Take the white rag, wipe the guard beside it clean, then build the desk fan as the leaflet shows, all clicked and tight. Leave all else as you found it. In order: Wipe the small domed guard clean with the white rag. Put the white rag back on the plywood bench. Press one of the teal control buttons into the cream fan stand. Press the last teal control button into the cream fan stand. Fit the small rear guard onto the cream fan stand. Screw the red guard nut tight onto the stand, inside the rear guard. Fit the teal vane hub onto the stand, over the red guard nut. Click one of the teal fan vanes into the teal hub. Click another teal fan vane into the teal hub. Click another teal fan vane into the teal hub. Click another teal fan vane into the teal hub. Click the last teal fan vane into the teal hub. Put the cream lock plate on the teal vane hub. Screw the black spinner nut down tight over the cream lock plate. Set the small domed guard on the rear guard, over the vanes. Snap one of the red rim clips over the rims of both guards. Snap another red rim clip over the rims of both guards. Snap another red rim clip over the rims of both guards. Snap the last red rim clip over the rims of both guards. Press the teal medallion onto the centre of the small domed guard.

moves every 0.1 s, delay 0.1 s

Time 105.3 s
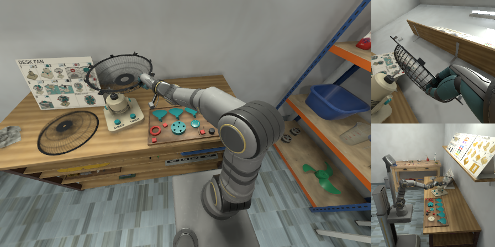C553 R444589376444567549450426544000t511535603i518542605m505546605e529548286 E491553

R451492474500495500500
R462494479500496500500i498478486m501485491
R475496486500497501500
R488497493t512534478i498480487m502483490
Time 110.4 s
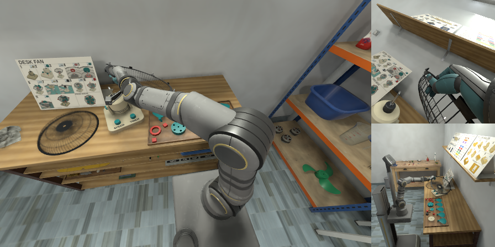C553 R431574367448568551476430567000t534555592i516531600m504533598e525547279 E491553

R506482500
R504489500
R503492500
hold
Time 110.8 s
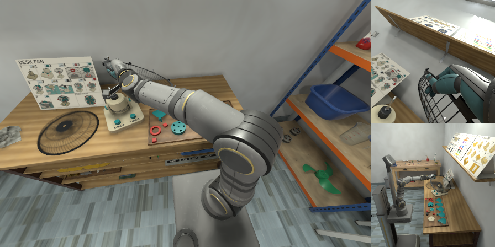C553 R432569367448568551475430567000t534555592i516531600m504533598e527547278 E491553

hold
hold
hold
B502508500
B505521500
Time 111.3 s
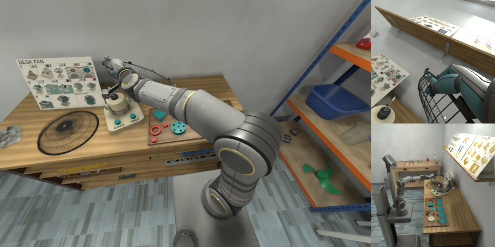C553 R432568367447568551476430567000t534555592i516531600m504533598e527547278 E491553

R498501501501500499500 B509536499
B512548499
B514556499
B514558499
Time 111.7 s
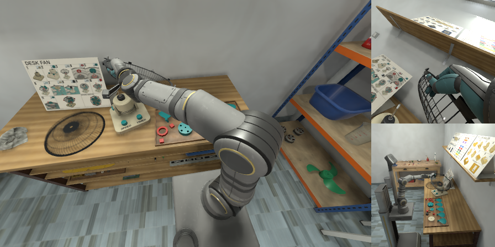C553 R432569367448568552475430567000t534555592i516531600m504533598e523547278 E491553

B514555499
B512548500
B509538500
B506523500
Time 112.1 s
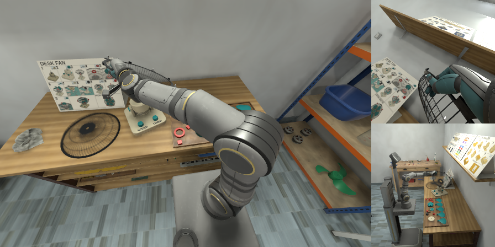C553 R432569367448568552475430567000t534555592i516531600m504533598e527547278 E492553

hold
hold
hold
hold
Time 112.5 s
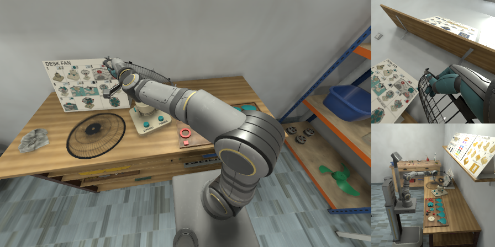C553 R433568367448568552476430567000t534555592i516531600m504533598e526547278 E491553

hold
hold
hold
R496502497
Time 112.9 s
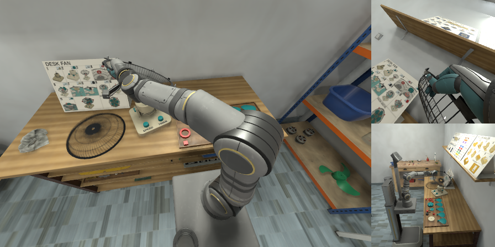C553 R432569367448568552475430567000t534555592i516531600m504533598e527547278 E491553

R492505494
R492509494501500499500
R496513496
R498518498502501498500
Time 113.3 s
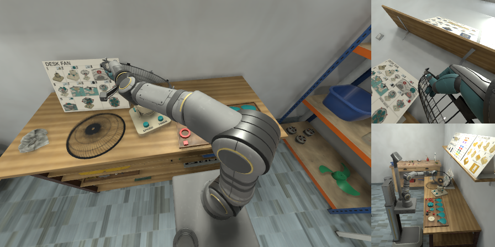C553 R430571365448568552475430567000t534555592i516531600m504533598e526547279 E491553

R497521498504501496500
R496523497505501495500
R495521497506502494500
R494520496507502493500
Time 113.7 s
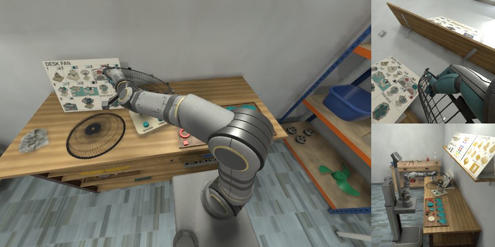C553 R428579364452568555473428564000t534555592i516531600m504533598e523548280 E491553

R493518496507503492500
R492517495508503491500
R492515495508503490500
R492513496509503490500
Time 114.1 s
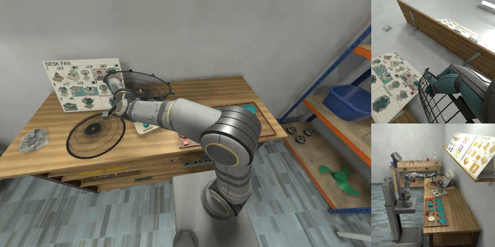C553 R426586363460567563468426559000t534555592i516531600m504533598e519549283 E491553

R493512497509503490500
R493512497509503491500
R494513497508502491500
R494512498508502492500
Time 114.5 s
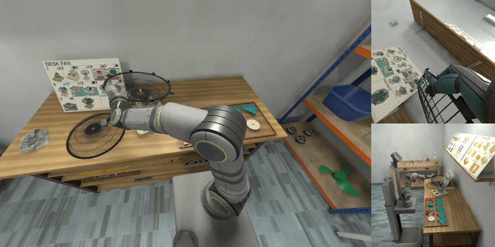C553 R423591362471564571461424552000t534555592i516531600m504533598e515551285 E491553

R495512498508502492500
R496511499507502492500
R497509499506502493500
R497507500505502494500
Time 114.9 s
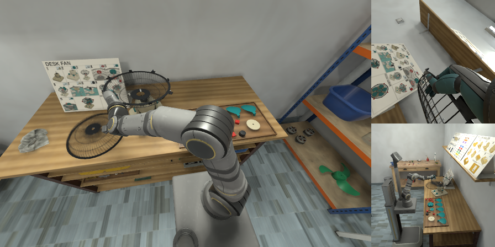C553 R421595361479560577455424547000t534555592i516531600m504533598e511553287 E491553

R498505500505501496500
R499504500503501497500
R500502500502500498500
hold
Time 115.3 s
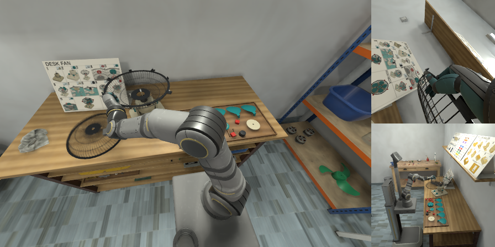C553 R420597361483558580452424544000t534555592i516531600m504533598e509554288 E491553

hold
hold
hold
hold
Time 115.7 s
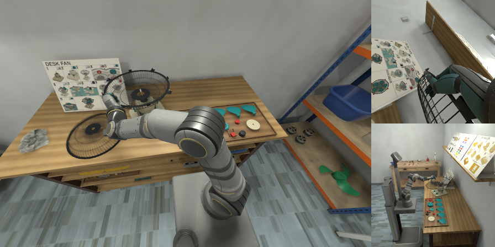C553 R420597361483557580452424544000t534555592i516531600m504533598e509554288 E491553

R501505499504501497500
R500511498507502494500
R498516498509502492500
R498517498509501491500
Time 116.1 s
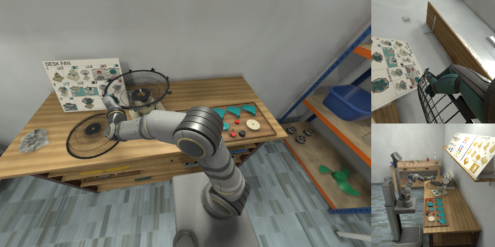C553 R420600361486554583449424541000t534555592i516531600m504533598e506556289 E491553

R498520498508501492500
R498521497506501494500
R499518498504500497500
R500513499
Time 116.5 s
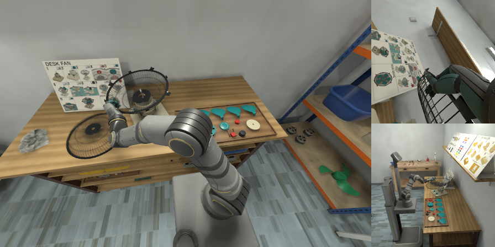C553 R419607360492548587443426535000t534555592i516531600m504533598e502559291 E491553

R502507502
R503503503
R505500504
R505499504499500500500
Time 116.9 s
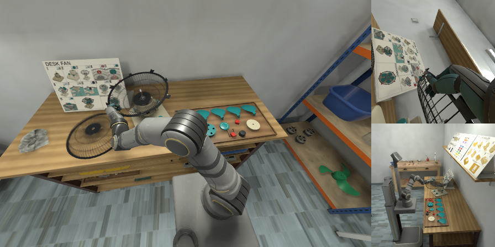C553 R419610360491547588443425534000t534555592i516531600m504533598e501560291 E491553

R504497504497500502500
R503495503496500504500
R503495502495500505500
R503495501495500505500
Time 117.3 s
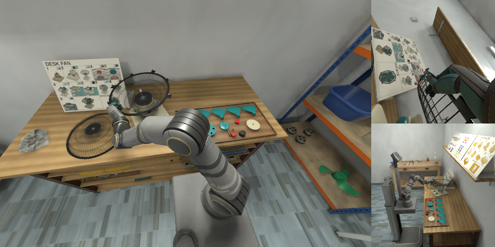C553 R420609361489550586446425537000t534555592i516531600m504533598e503559291 E491553

R502498501495500504500
R501500500497500503500
R501501500
R501501500
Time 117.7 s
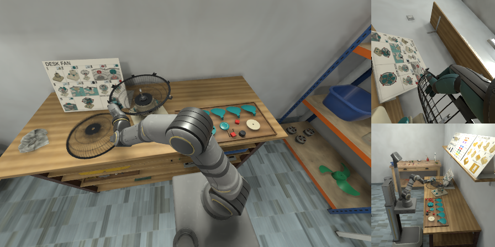C553 R420609361487555583450424542000t534555592i516531600m504533598e504558291 E491553

R501501500
R501500500500501500500
hold
hold
